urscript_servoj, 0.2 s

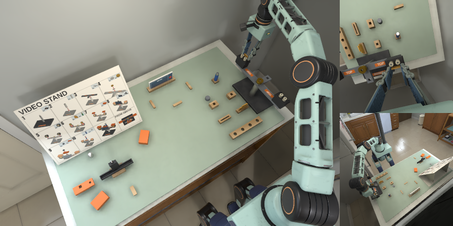R joints 40 62 28 37 -23 86 -112, 609 -345 195, -1 3 -100, 100 -3 -1, 29. Torso joints 377. Base. Camera 169 357 987, 40 -25 -88, -52 -85 0
servoj([0.6984, 1.0753, 0.4928, 0.6513, -0.4092, 1.4944, -1.9515])
rq_move(202)
set_torso([0.377])
set_base([0.000, 0.000, 0.0000])

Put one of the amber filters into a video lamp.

servoj([0.6986, 1.0772, 0.4922, 0.6536, -0.4092, 1.4905, -1.9512])
rq_move(181)
set_base([0.000, 0.000, -0.0003])
